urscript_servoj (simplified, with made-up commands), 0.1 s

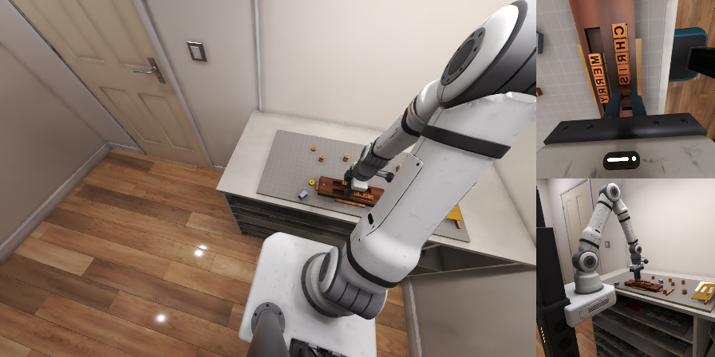R joints 10 24 135 0 21 80, 422 -61 920, 0 0 -100, -100 -1 0, 18. Torso joints 557. Base. Camera -9 168 1574, 52 14 -84, 26 -97 0
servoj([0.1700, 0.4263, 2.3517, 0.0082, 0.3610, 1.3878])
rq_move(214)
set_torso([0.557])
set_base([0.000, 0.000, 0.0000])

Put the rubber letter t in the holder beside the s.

servoj([0.1724, 0.4313, 2.3500, 0.0085, 0.3577, 1.3841])
rq_move(255)
